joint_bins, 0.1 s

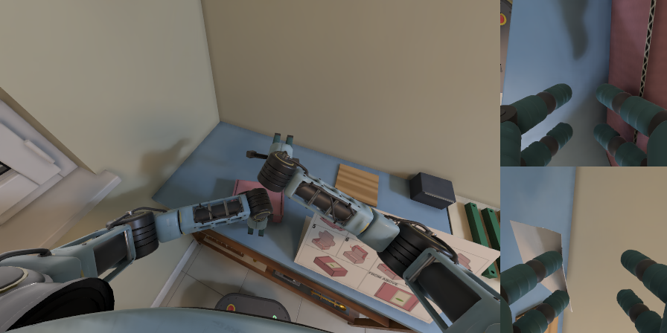R joints 44 16 -66 104 -7 -88 70, 562 -26 291, 83 -8 -56, 55 -5 83, 45, tips 19 -24 130, 19 37 132, -19 37 132, -19 -20 131. L joints 33 17 -72 89 30 -82 -116, 402 24 55, 14 0 -99, 99 -3 14, 18, tips 19 17 132, 19 -17 131, -19 -17 131, -19 17 131. Torso joints 872. Base. Head 9 52. Camera 128 11 745, 61 9 -79, 15 -99 0

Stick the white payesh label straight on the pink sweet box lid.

128 128 128 128 128 128 128 102 128 128 128 128 128 128 128 128 128 128 128 128 126 143 131 142 132 127 126 42 128 128 128 128 128 128 128 128 128 128 128 128 128 128 128 128 128 128
